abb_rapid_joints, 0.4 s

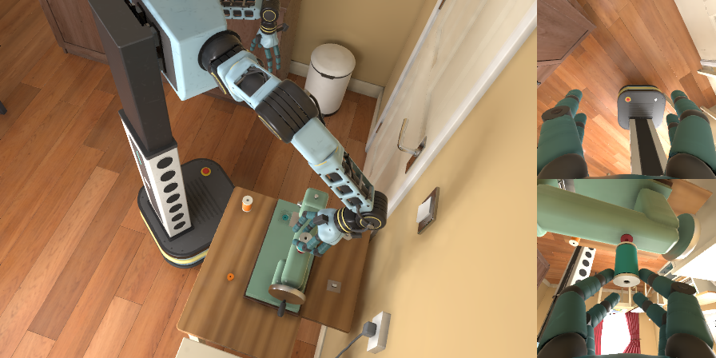R joints 17 126 -79 89 131 -79 76, 54 -602 312, -46 34 -82, -58 -81 -1, 29, tips 19 -23 132, 19 23 131, -19 17 130, -19 -17 130. L joints 23 21 -40 94 31 -97 129, 437 136 120, 0 0 -100, 0 -100 0, 112, tips 19 66 131, 19 -66 131, -19 -66 131, -19 66 131. Torso joints 791. Base. Camera -312 -855 1308, 33 38 -86, 83 -54 8
T_ROB_R: MoveAbsJ [17.4,125.6,-79.3,89.4,131.5,-79.0,76.1], vmax, fine, tool0;
T_ROB_R: g_MoveTo 29.2;
T_ROB_R: Set_thumb [18.7,-22.5,131.6];
T_ROB_R: Set_index [18.6,22.9,131.4];
T_ROB_R: Set_middle [-18.6,16.8,129.9];
T_ROB_R: Set_ring [-18.6,-17.0,130.0];
T_ROB_L: MoveAbsJ [22.6,21.3,-40.4,93.6,30.6,-97.4,129.1], vmax, fine, tool0;
T_ROB_L: g_MoveTo 111.7;
T_ROB_L: Set_thumb [18.6,66.1,131.1];
T_ROB_L: Set_index [18.6,-66.1,131.0];
T_ROB_L: Set_middle [-18.6,-66.1,131.1];
T_ROB_L: Set_ring [-18.6,66.1,131.0];
Set_torso [790.8];
Set_base [0.0,0.0,0.0];

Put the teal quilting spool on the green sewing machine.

T_ROB_R: MoveAbsJ [17.2,122.4,-80.4,88.6,130.8,-76.2,77.1], vmax, fine, tool0;
T_ROB_R: g_MoveTo 14.3;
T_ROB_R: Set_thumb [18.7,-18.7,130.7];
T_ROB_R: Set_index [18.6,18.0,130.5];
T_ROB_R: Set_middle [-18.6,18.4,130.5];
T_ROB_R: Set_ring [-18.6,-18.2,130.5];
Set_base [0.1,0.0,0.0];
